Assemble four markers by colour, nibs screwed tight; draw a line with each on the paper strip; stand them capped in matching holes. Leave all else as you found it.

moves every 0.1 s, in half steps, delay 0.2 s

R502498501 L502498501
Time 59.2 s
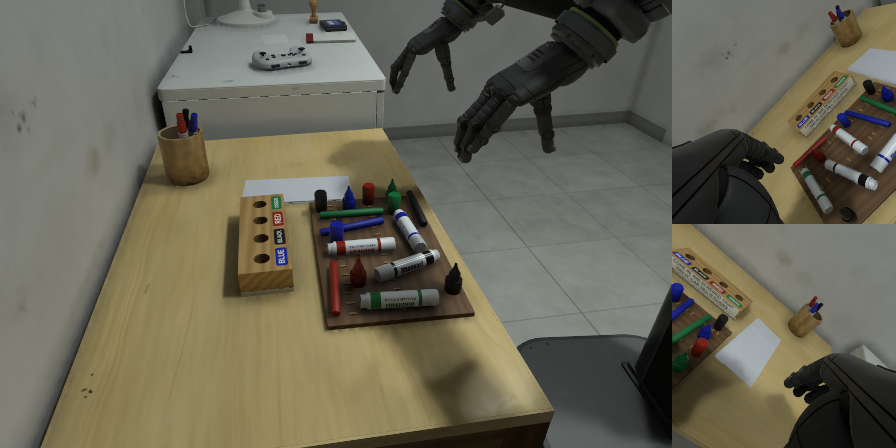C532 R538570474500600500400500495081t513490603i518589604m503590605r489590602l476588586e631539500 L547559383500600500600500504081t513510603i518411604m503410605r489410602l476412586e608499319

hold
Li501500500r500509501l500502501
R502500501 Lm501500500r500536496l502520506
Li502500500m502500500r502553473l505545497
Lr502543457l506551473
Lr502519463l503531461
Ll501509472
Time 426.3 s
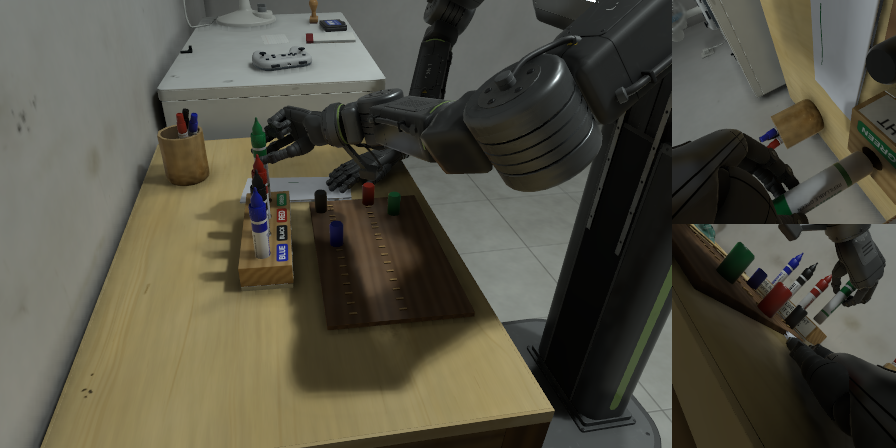C532 R512624465469591474430459442024t546587563i523620581m504629585r485622582l466603572e562550548 L469583430413533464538499407016t513477604i520448605m505448605r492464547l482465543e544543358

hold
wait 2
L503498499504500500500
L503498499507500499500
L503498499507500499500
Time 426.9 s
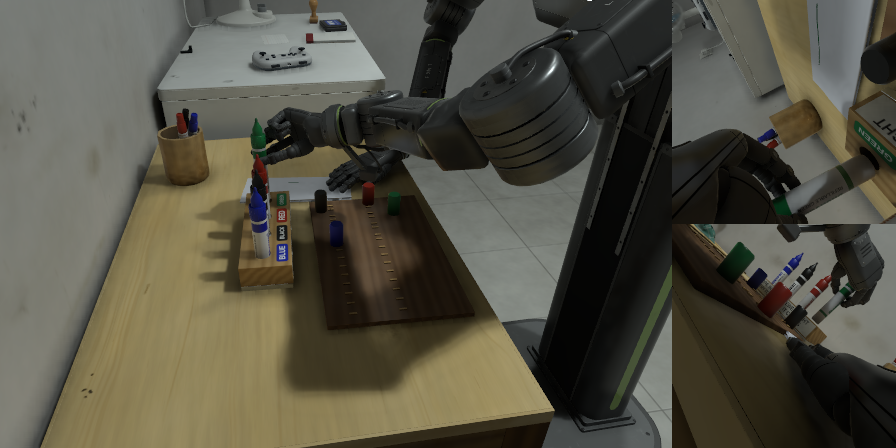C532 R512624465469591474430459442024t546587563i523620581m504629585r485622582l466603572e562550548 L469583429413532464538498407016t512477604i521448606m505448605r492464547l482465543e543542359

L501498498505500498500
Rm500498503
hold
hold
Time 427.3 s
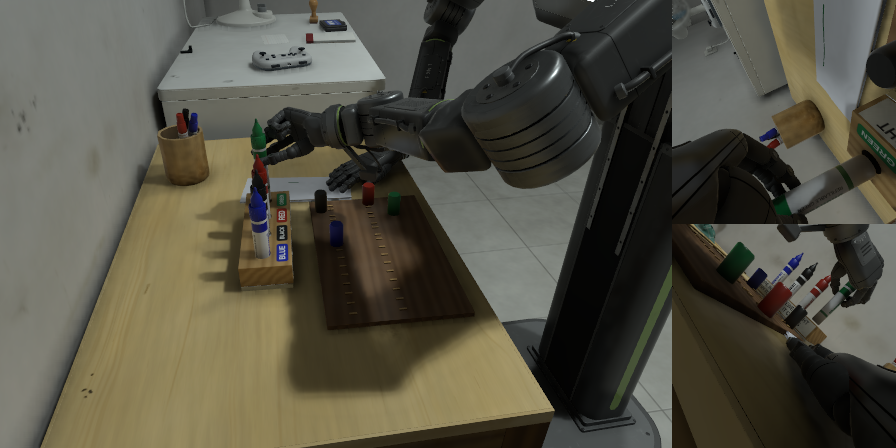C532 R512624465469591474430459442024t546587563i523620581m504629585r485622582l466603572e562550548 L469583429413535465538502407016t512477604i521448606m505448605r492464547l482465543e544542358

Lt502490498
hold
hold
L503500499501500503500
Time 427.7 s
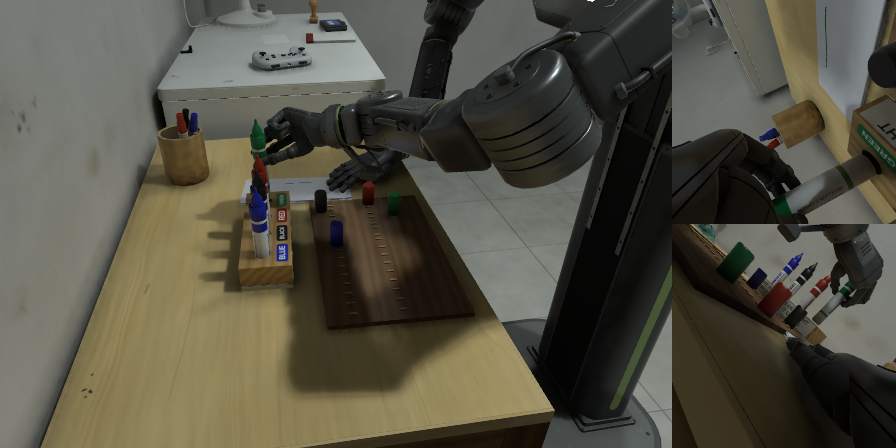C532 R512624465469591474430459442025t546587563i523620581m504629586r485622582l466603572e562550548 L469583429413535465538502407016t513477605i521448606m505448605r492464547l482465543e544542358

L503502499
L503508499
L503510499
L503514499
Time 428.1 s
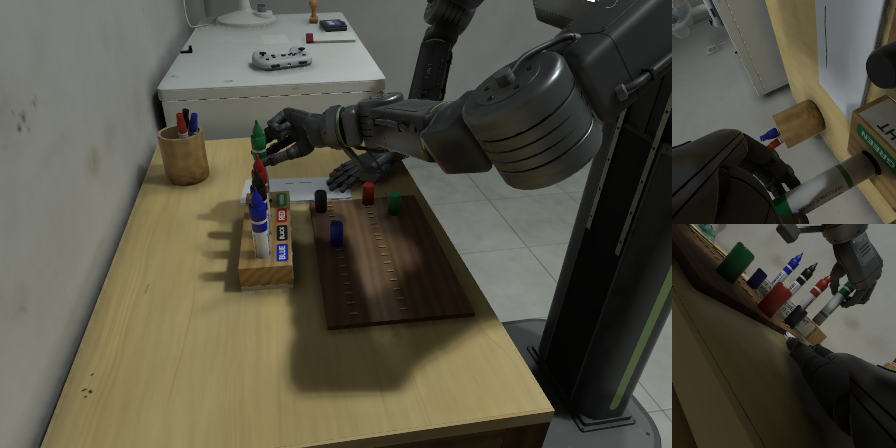C532 R512624465469591474430459442025t546587563i523620581m504629586r485622582l466603572e562550548 L469584429413534465538502407016t513477605i521448606m505448605r492464547l482465543e544543358

L503514499
L503514499
L503512499
Rm499497502 L503512499
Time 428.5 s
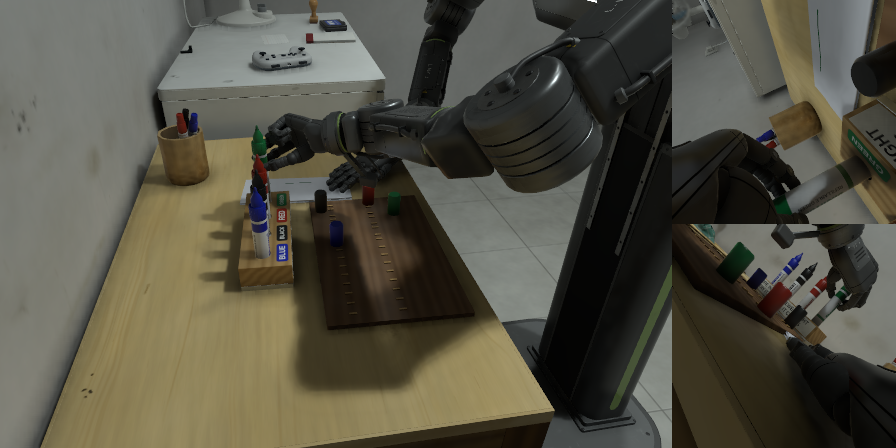C532 R512624465469591474430459442025t546587563i523620581m504629586r485622582l466603572e562550548 L469586429413534465538502407016t513477605i521448606m505448605r492464547l482465543e544544359

L503512499
L503514499
L503514499
L503514499
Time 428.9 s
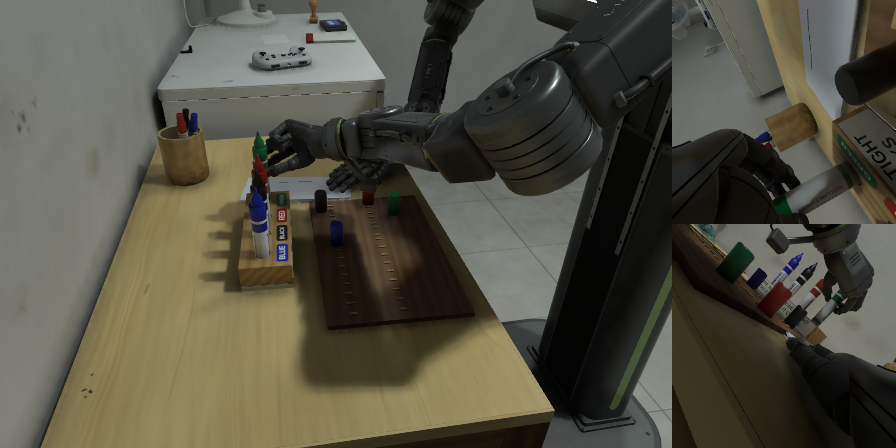C532 R512624465469591474430459442024t546587563i523620581m503629585r485622582l466603572e562550548 L470588429413534465538502407016t513477605i521448606m505448605r492464547l482465543e545545359

L501514498
Rm500498503 L501512498
L501510498
hold
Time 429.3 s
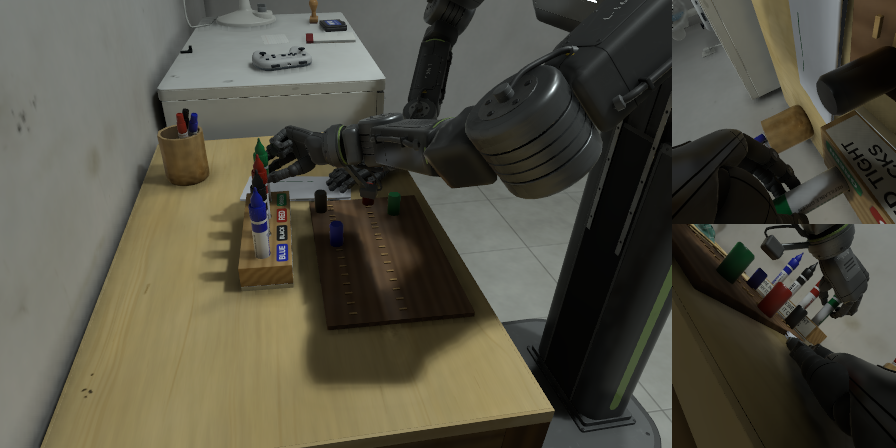C532 R512624465469591474430459442024t546587563i523620581m503628585r485622582l466603572e562550548 L470591429413534465538502407016t513477605i521448606m505448605r492464547l482465543e546546360

L503502499t502489497i498506497m499503499
hold
Rm501498503
hold
hold
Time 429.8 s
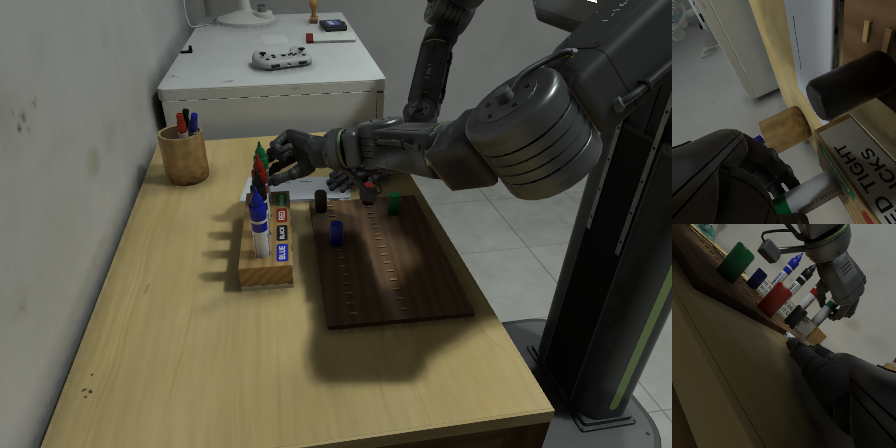C532 R512624465469591474430459442024t546587563i523620581m503629586r485622582l466603572e562550548 L470592429413534465538502407016t513476604i520448605m505448605r492464547l482465543e546547361

Rm500497503
Lt501493498i499505499m500503499
Rm500497502 Lt500497500i500502500m500501500
Lt500501500i500499500m500499500
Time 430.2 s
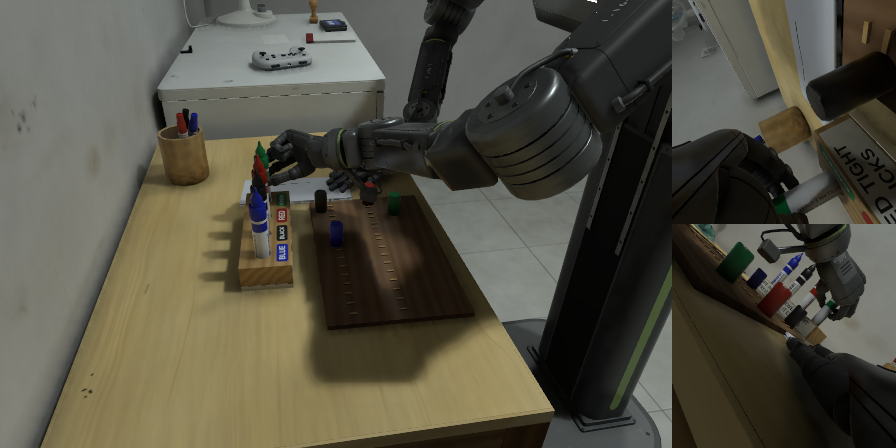C532 R512624465469591474430459442025t546587563i523620581m504629586r485622582l466603572e562550548 L470592429413534465538502407016t513476604i520448605m504448605r492464547l482465543e546547361

Lm500499500
Lt501501500i500498500m500498500
Lt501502500i500497500m500497500
Lt500505500i500494500m500493500r500501501l500500501
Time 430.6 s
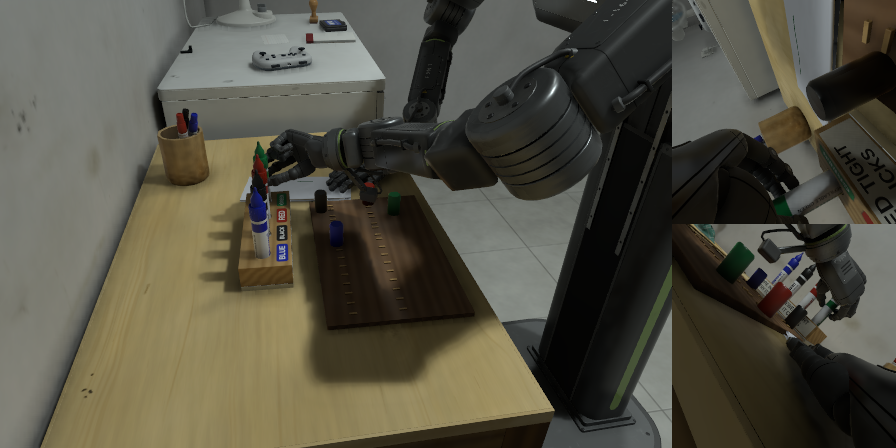C532 R512624465469591474430459442024t546587563i523620581m504629585r485622582l466603572e562550548 L470592429413534465538502407019t512478605i520446605m504447605r492464547l482465543e546547361

Ri499501500m500498503 Lt500504500r500501504l501502502
Li500496500r500501503l500502504
Lm501498500r500501506l500501503
Ri500499501 L503498499r500501504
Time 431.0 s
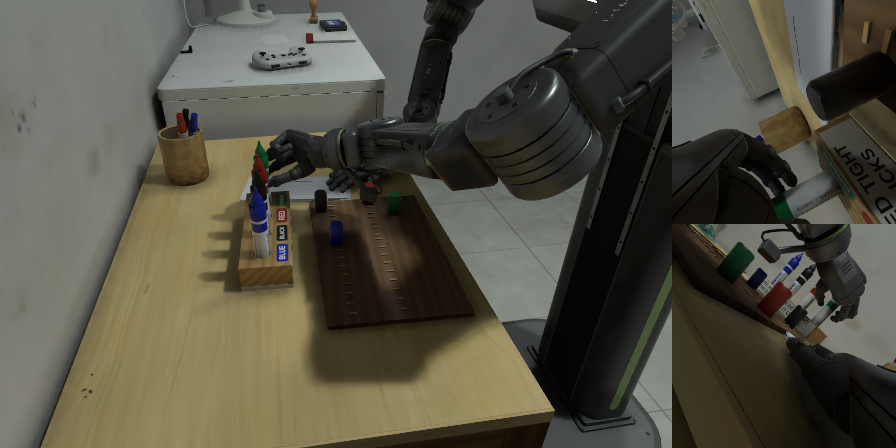C532 R512624465469591474430459442025t546587563i523621581m504629585r485622582l466603572e562550548 L470592429413534465538502407028t513482605i520441605m505441605r492465549l482466544e546547361

Ri501500500 L513494502r500500504l500500501
L525490499500502500500r500500502l500500501
Ri500499500 L542488483497512505500l500500501
Ri500500499 L553490462495522511500l501500501
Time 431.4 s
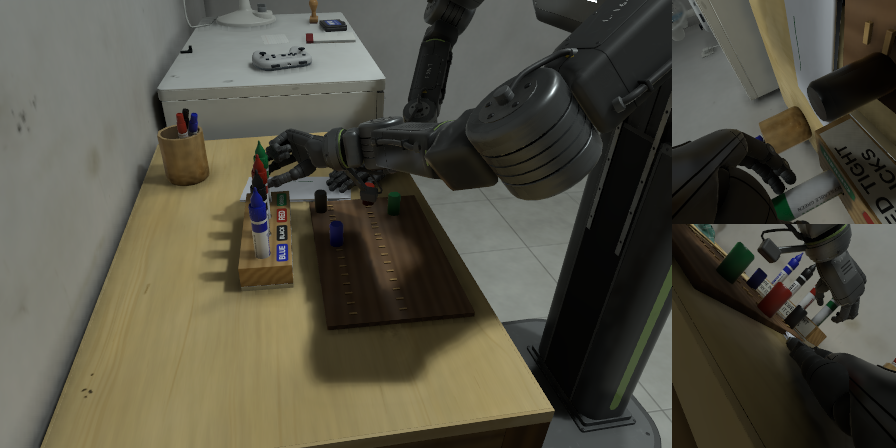C532 R512624465469591474430459442025t546587563i522621581m504629586r485622582l466603572e562550548 L470592430413534465538502407031t513483605i520439605m505439605r492466554l482467547e546547360

Ri500499500 L543496441493528514500l501500501
L520502430493528514500l500500501
Ri500500501 L491506439495522511500l500500502
L468510457496514507500
